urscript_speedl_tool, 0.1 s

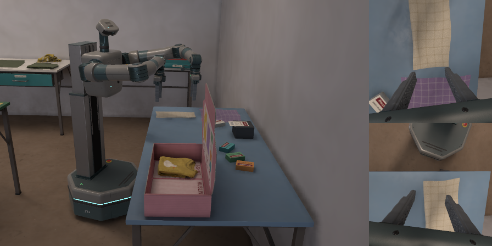R -161 613 2153, -2 100 8, 13 -8 99, 71. L 76 610 2201, -3 100 6, -13 -6 99, 68. Base. Camera 752, 1 34 94, 100 -3 0

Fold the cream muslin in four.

speedl(in_tool([-0.039, -0.037, 0.000, 0.01, 0.12, 0.57]), a=5) # right
rq_move(113) # right
speedl(in_tool([0.005, 0.124, 0.015, 0.13, 0.21, -0.71]), a=5) # left
rq_move(119) # left
set_base([0.000, 0.000, 0.00])
